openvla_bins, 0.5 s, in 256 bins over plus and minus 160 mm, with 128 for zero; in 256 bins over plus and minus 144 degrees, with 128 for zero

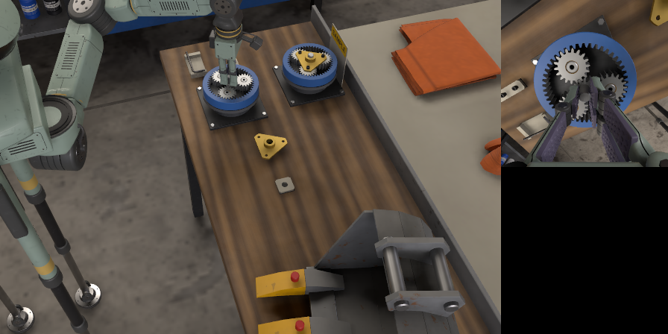R -55 -241 1560, 0 62 78, -22 76 -61, 14. Base. Camera 1181, 0 -62 -79

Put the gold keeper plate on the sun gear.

128 128 129 128 128 128 58 128 128 128
